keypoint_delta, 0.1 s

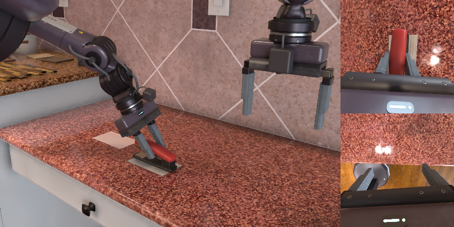R 188 192 577, 0 100 0, 83 0 -55, 110. L -35 389 868, 47 88 -7, -65 29 -70, 33. Camera 429, 0 32 95, 100 -1 0

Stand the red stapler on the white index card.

R500500500499500499499500499 L499503500486507485515494516
